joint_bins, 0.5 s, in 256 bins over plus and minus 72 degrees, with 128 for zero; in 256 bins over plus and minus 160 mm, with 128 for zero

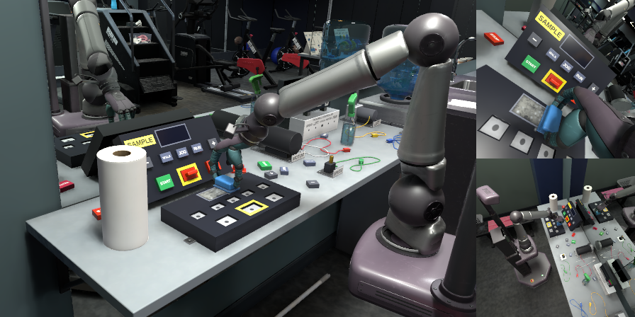R joints -51 9 -37 114 -24 28 45, 505 94 65, 0 0 -100, 98 -19 0, 52, tips 14 13 125, 23 80 125, 6 81 125, -10 43 56, -22 41 51. Torso joints 477. Base. Camera -30 942 514, 48 -80 -36, -85 -53 5

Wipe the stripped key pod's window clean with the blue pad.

116 142 129 112 133 137 139 100 128 128 128 128 128 128 128 128 128 128 128 128 128 128 128 128 128 128 128
